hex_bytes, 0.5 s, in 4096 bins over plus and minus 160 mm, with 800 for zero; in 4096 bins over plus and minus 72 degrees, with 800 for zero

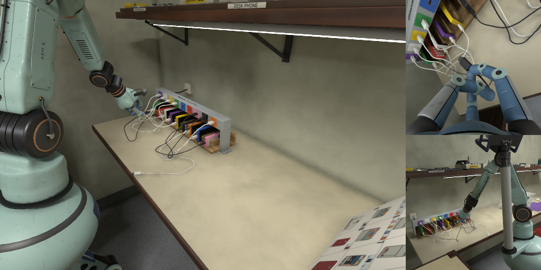R -271 390 951, 37 80 47, -48 59 -65, 11, tips 0 29 103, 6 -3 142, -5 -2 142. Base. Camera 536, 0 46 89, 100 -1 0

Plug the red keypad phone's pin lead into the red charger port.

B6944AB1784F8CB926E69800800800800800800800800800800800800
